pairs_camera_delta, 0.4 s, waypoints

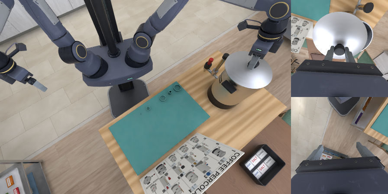R -496 -57 624, 3 40 91, 91 36 -20, 110. L 440 -139 575, 22 54 81, 67 -69 28, 35. Base. Camera 872, -3 -40 -91

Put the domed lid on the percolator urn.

L: position x=+61 y=-20 z=+35 rotation rx=-0.2 ry=+0.2 rz=-0.2 grip=-35 | base forward=+0 left=+0 turn_left=+0.0
